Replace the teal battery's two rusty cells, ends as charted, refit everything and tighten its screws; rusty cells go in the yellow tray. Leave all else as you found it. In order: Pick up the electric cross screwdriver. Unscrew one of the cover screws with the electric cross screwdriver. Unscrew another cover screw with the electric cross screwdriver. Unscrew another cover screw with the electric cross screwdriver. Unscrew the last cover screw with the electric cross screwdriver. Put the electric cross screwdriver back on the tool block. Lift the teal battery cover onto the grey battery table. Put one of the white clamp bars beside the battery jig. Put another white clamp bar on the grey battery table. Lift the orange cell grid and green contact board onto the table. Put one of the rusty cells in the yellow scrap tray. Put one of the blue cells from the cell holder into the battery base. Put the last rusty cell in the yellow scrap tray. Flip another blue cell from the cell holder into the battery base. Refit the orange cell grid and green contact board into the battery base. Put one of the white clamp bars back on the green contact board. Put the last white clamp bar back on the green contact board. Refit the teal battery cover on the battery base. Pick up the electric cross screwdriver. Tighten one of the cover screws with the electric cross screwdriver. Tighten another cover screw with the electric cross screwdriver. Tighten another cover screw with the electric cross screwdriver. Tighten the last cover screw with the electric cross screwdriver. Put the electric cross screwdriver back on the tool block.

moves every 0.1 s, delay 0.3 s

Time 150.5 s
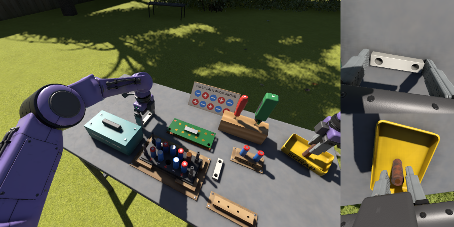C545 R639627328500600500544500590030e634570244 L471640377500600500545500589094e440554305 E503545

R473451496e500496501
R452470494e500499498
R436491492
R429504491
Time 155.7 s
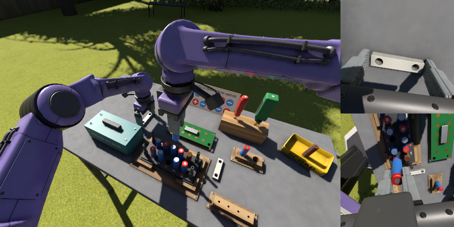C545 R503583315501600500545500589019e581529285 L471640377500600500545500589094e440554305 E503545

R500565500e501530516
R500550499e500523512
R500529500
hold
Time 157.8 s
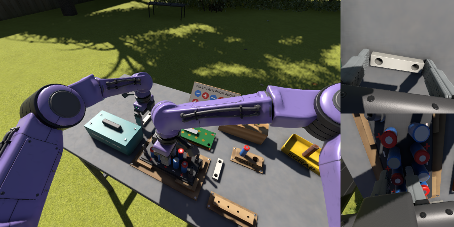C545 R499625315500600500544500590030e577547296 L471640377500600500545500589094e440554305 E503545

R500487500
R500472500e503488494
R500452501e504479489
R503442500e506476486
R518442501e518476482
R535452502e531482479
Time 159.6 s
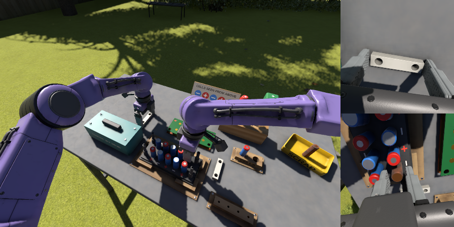C545 R518623317500600500544500590030e595548290 L470640377500600500545500589094e439554305 E503545

hold
R500500499500500500481
hold
R500500500
hold
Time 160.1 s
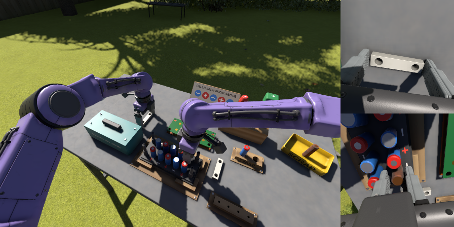C545 R518624317500600500544500590030e595550291 L471640377500600500545500589094e440554305 E503545

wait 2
R500485500
R500468500
R500446500e502475487
R501432500e501470484
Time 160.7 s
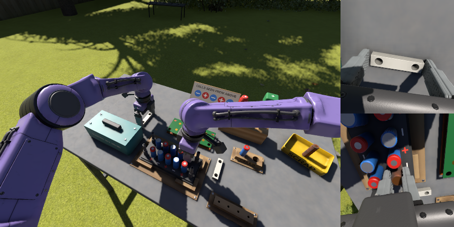C545 R518624317500600500544500590019e595550291 L471640377500600500545500589094e440554305 E503545

R505424500e503469481
R513426502e506471478
R534448505e522486475
R556473509e537503473
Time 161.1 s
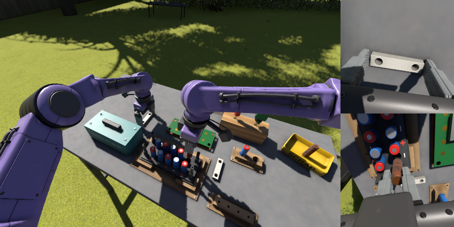C545 R518607317500600500544500590019e595543287 L471640377500600500545500589094e440554305 E503545

R573495512e548517471
R580505513e550524469
R581510513e546527468
R580511512e541528468
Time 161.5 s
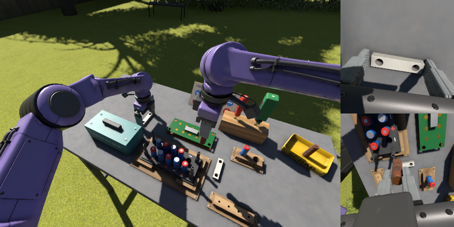C545 R530590319500600500544500590019e602537280 L471640377500600500545500589094e440554305 E503545

R580511512e536528467
R580511512e530527469
R581511513e525526471
R581511513e521525473
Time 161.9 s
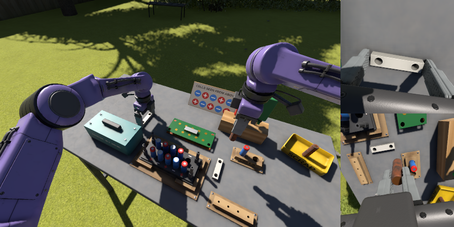C545 R556593324499600500544500590019e617545269 L471640377500600500545500589094e440554305 E503545

R581511513
R581511512
R581510513
R581511513
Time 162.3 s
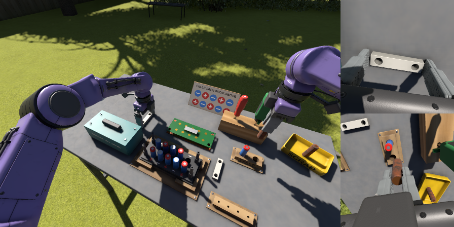C545 R583596328499600500544501590019e627554259 L470640377500600500545500589094e439554305 E503545

R581512513
R577517512
R562533509
R544550506e503517500
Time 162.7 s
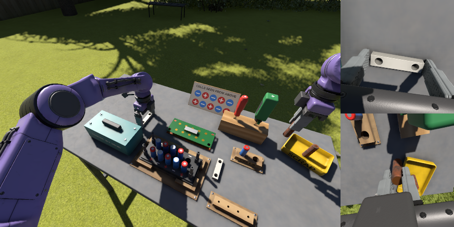C545 R610600333499600500544501590019e630560253 L470640377500600500545500589094e439554305 E503545

R524557503e503518498
R511552501e503517497
R503542500
R500533500
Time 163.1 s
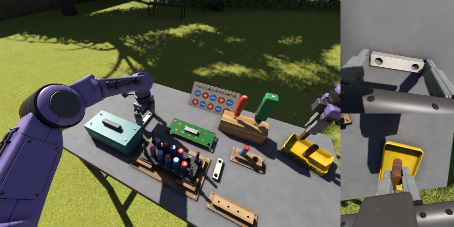C545 R630611336499600499544501590019e631563253 L470640377500600500545500589094e439554305 E503545

R499521500
hold
R500503500
hold
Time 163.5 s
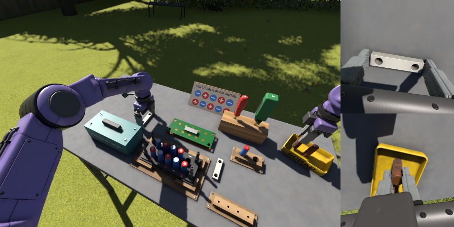C545 R631625336500600500544500590019e632568252 L470640377500600500545500589094e439554305 E503545

hold
R500500500500500500511
hold
hold
hold
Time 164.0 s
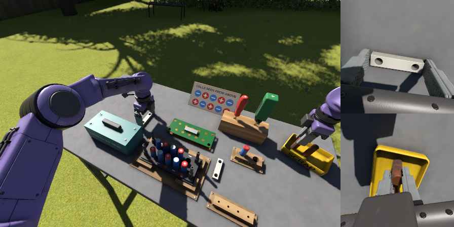C545 R631627336500600500544500590019e632568252 L471640377500600500545500589094e440554305 E503545

hold
hold
R500486499
R499471499
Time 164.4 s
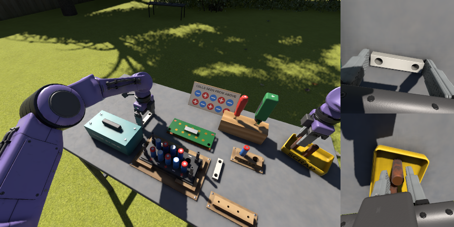C545 R631627336500600500544500590030e632568252 L470640377500600500545500589094e440554305 E503545

R498450500
R494439499
R478441496
R459453493
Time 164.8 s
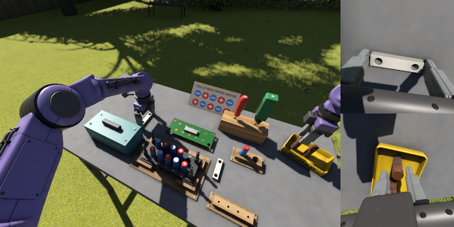C545 R631622336500600500544500590030e632568252 L470640377500600500545500589094e439554305 E503545

R440469490
R431480488
R426487487e497493505
R425489486
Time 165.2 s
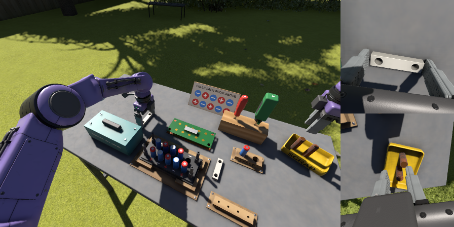C545 R623603335500600500544500590030e631563252 L470640377500600500545500589094e439554305 E503545

R424490486
R425492487
R429503487
R437518489
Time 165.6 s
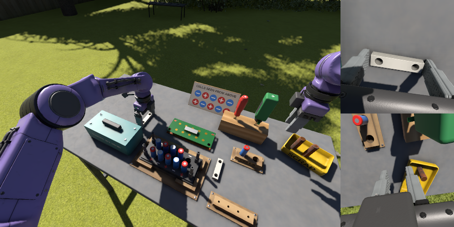C545 R599598331501600500544499590030e630560254 L470640377500600500545500589094e440554305 E503545

R457540492
R477558496e501518509
R492563498
R498559499
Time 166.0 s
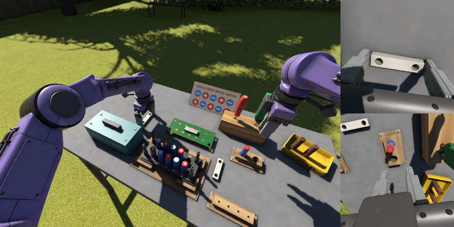C545 R577599326501600500544499590030e627554259 L471640377500600500545500589094e440554305 E503545

R499547499
R499536499
R499522499
hold
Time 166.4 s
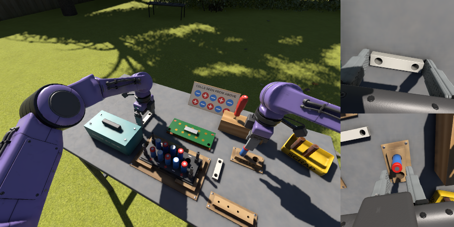C545 R573619326500600500544500590030e627560262 L470640377500600500545500589094e439554305 E503545

hold
hold
hold
R500500500500501500481
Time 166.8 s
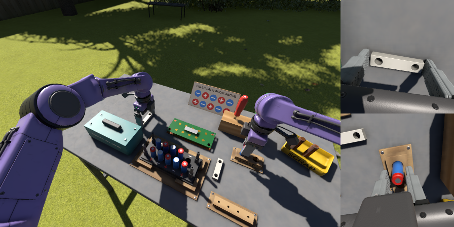C545 R573627326500600500544500590030e627563262 L470640377500600500545500589094e439554305 E503545

hold
hold
hold
hold
hold
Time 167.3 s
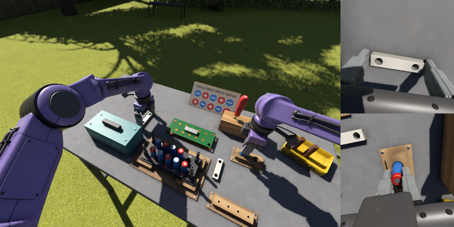C545 R573627326500600500545500589020e627563262 L471640377500600500545500589094e440554305 E503545

R500484500 L500486500
R500467500 L501472499500499498500
R499444501501499502500e500488495 L504454495496497490500
R497434500503498505500e501487491 L508445487491494480500
R490436500507495515500 L514443476487492471500
R481446499512492525500 L519446465486491467500
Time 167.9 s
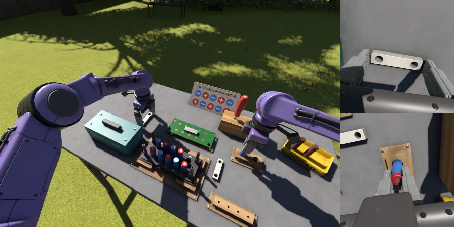C546 R573623325500600500545500589019e627561262 L471637377500600500544500590094e439552304 E503545

R469459496514490534500 L524452453486491466500
R459468493515490537500 L528455445487491465500
R450474490514489539500 L529458440487491464500
R444477489513489539500 L529458439488491464500
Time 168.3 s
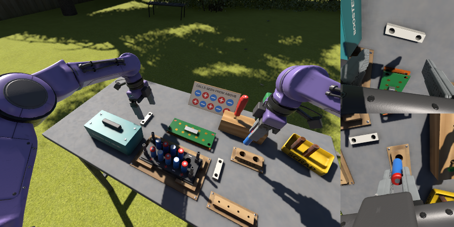C545 R570602326486599506541500591019e629559257 L475619370528596490537499593094e428545301 E503545

R441477488512489540500 L528458440489491464500
R442477487511489540500 L528457440491491463500
R444477486509489541500 L527457440492491463500
R446476485508489541500 L526456441493491463500
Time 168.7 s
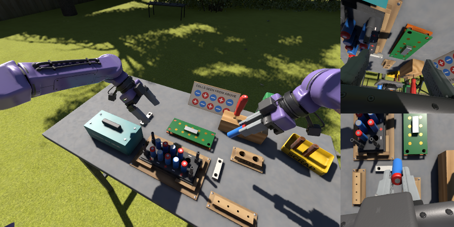C545 R555592323444581517529500596019e633565247 L484604352564575483526499597094e407541292 E503545

R447476485506490540500 L524456443494491464500
R450476485505490539500 L522458446495491465500
R459480488503492533500 L517465455496492470500
R469485491502494526500 L512474465498494477500
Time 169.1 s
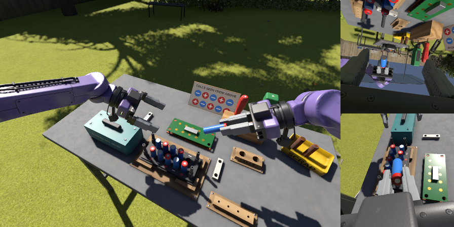C545 R535584318412545514516500599019e634569244 L494590332590541487515499599094e388548280 E503545

R482492495501497516500 L507485480499497486500
hold
hold
hold
